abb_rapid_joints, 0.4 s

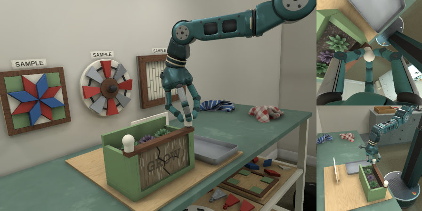R joints -23 46 42 -4 -65 -169, 574 205 179, -27 -6 -96, -94 -21 28, 23, tips 0 -21 152, 17 10 152, -17 10 152. Torso joints 840. Base. Camera 158 752 361, 69 -70 -21, -72 -69 -7
MoveAbsJ [-22.6,46.3,41.8,-4.3,-64.6,-169.1], vmax, fine, tool0;
g_MoveTo 23.3;
Set_thumb [0.0,-20.7,151.9];
Set_index [17.2,9.9,152.5];
Set_middle [-16.7,9.6,152.0];
Set_torso [840.2];
Set_base [0.0,0.0,0.0];

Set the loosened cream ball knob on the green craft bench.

MoveAbsJ [-22.6,45.7,44.6,-4.3,-66.8,-169.0], vmax, fine, tool0;
g_MoveTo 8.4;
Set_thumb [0.0,-14.2,149.4];
Set_index [10.2,3.9,148.4];
Set_middle [-10.7,5.2,149.0];
Set_base [0.1,0.0,0.0];
